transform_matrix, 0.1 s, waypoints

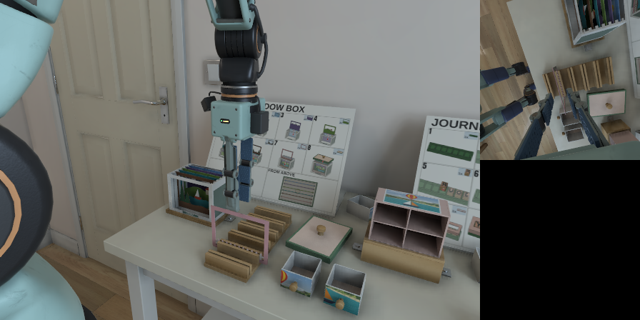R 446 22 146, 0 -1 -100, 100 -1 0, 34. Base. Camera -20 -228 400, 83 45 -33, 47 -88 1
matrix: 0.011 1.000 -0.002 0.446 1.000 -0.011 -0.007 0.022 -0.007 -0.002 -1.000 0.146; gripper: 0.034
base: 0.000 0.000 0.000

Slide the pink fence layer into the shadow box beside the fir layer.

matrix: 0.013 1.000 -0.015 0.448 1.000 -0.013 -0.010 0.024 -0.011 -0.015 -1.000 0.122
